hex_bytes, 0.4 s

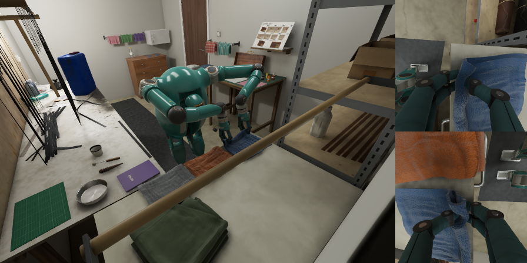R 156 696 938, 18 97 -14, -57 22 79, 0, tips 0 -9 143, 12 7 147, -12 7 146. L 304 696 1050, 21 97 -10, 57 -21 -80, 0, tips 0 9 143, 12 -8 145, -12 -7 146. Base. Camera 1554, -3 54 84, 100 5 0

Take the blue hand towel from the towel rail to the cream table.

7FC82E80A800800800E448007398478008F58388008DB82E7F57D5808800800800E158008EB85D8007258428006E3854800800800
